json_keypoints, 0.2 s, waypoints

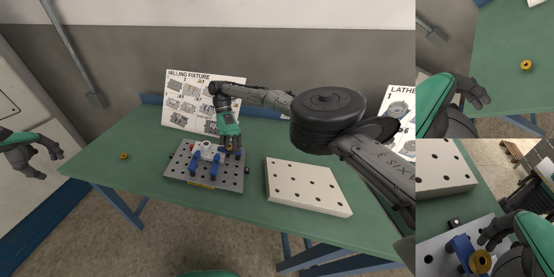R 522 -103 89, -1 0 -100, -96 -29 1, 38, tips 15 20 124, 24 73 125, 7 73 125, -10 40 66, -21 39 60. L 378 421 171, 0 0 -100, -98 -18 0, 50, tips 15 -15 125, 23 -79 126, 6 -79 125, -10 -40 66, -21 -39 60. Base. Head -2 35. Camera 130 -2 472, 75 -2 -66, -3 -100 0
{"right": {"points": [523.8, -103.4, 209.3, 550.1, -94.5, 89.0, 494.5, -111.6, 89.6], "thumb": [15.1, 20.0, 124.3], "index": [24.0, 73.4, 125.3], "middle": [6.5, 73.0, 125.2], "ring": [-9.8, 40.3, 66.3], "little": [-21.1, 38.9, 59.7]}, "left": {"points": [377.2, 421.1, 290.7, 343.5, 414.5, 170.6, 412.0, 426.8, 170.9], "thumb": [15.2, -14.5, 124.6], "index": [23.3, -79.2, 125.5], "middle": [6.4, -79.1, 125.4], "ring": [-10.0, -40.1, 65.8], "little": [-21.4, -38.9, 60.0]}, "base": [0.0, 0.0, 0.000], "head": [-0.028, 0.619]}

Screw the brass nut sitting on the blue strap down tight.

{"right": {"points": [524.2, -103.9, 209.9, 550.3, -95.5, 89.7, 496.1, -111.9, 90.1], "thumb": [15.1, 22.5, 124.3], "index": [24.0, 70.9, 125.3], "middle": [6.5, 70.4, 125.2], "ring": [-9.9, 40.5, 66.3], "little": [-20.9, 38.8, 59.7]}, "left": {"points": [377.0, 421.2, 290.6, 343.3, 414.6, 170.5, 411.8, 426.8, 170.7], "thumb": [15.3, -14.4, 124.5], "index": [23.3, -79.4, 125.6], "middle": [6.3, -79.9, 125.8], "ring": [-10.0, -40.2, 65.9], "little": [-21.2, -38.9, 60.0]}, "base": [0.1, 0.0, 0.000]}
